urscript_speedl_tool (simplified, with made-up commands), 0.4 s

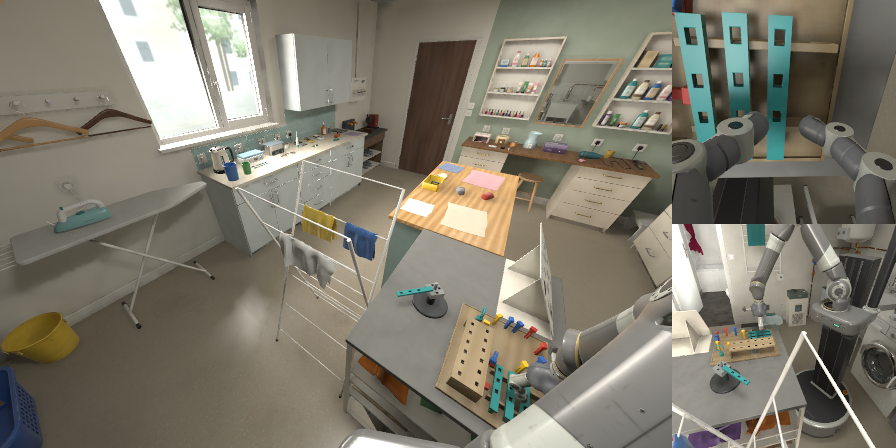R 570 795 224, 6 100 -3, 80 -7 -60, 26, tips 0 -25 176, 30 124 157, 0 24 178, -30 123 159. Base. Camera 1738, 0 58 81, 100 0 0

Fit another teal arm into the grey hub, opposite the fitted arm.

speedl(in_tool([-0.001, -0.001, 0.023, 0.00, 0.00, 0.02]), a=5)
rq_move(212)
set_thumb([0.000, 0.000, 0.000])
set_index([0.000, 0.000, 0.000])
set_middle([0.000, 0.000, 0.000])
set_ring([0.000, 0.000, 0.000])
set_base([0.000, 0.000, 0.000])
